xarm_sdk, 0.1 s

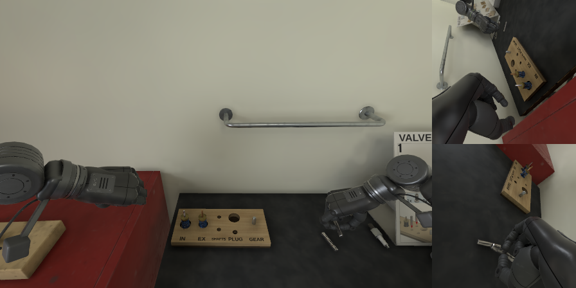R 569 -246 34, 7 0 -100, 0 100 0, 0, tips 17 36 106, 19 56 107, 7 44 65, -10 42 57, -22 41 52. L 470 263 167, 56 12 -82, -21 98 0, 9, tips 15 -30 124, 15 -64 126, 7 -44 74, -10 -40 66, -21 -39 60. Base. Head 9 20. Camera 163 14 503, 87 14 -48, 15 -99 -2
right.set_servo_cartesian([569.4, -245.8, 33.8, -180.0, 4.1, 179.9])
right.set_gripper_position(0)
right.move_thumb(17.4, 35.6, 105.7)
right.move_index(18.8, 56.0, 107.3)
right.move_middle(6.6, 44.3, 64.7)
right.move_ring(-10.4, 41.9, 57.3)
right.move_little(-21.7, 41.4, 52.4)
left.set_servo_cartesian([469.8, 262.7, 167.4, 179.8, 35.0, -168.1])
left.set_gripper_position(81)
left.move_thumb(15.2, -29.8, 124.3)
left.move_index(15.0, -64.3, 125.6)
left.move_middle(6.6, -43.5, 74.2)
left.move_ring(-9.6, -40.3, 66.3)
left.move_little(-21.2, -39.0, 59.8)
base.move(0.0, 0.0, 0.0)
head.move(8.5, 20.1)

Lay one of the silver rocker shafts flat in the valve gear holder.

right.set_servo_cartesian([560.7, -221.6, 37.7, -180.1, 4.0, 179.9])
right.set_gripper_position(4)
right.move_thumb(17.7, 38.5, 104.5)
right.move_index(19.7, 53.4, 106.0)
right.move_ring(-10.6, 42.2, 57.0)
right.move_little(-20.8, 40.5, 53.1)
left.set_servo_cartesian([469.9, 262.9, 167.2, 179.9, 35.0, -168.1])
left.set_gripper_position(79)
left.move_thumb(15.2, -29.5, 124.3)
left.move_index(15.5, -64.7, 124.9)
left.move_ring(-9.6, -40.3, 66.4)
left.move_little(-20.7, -39.1, 59.9)
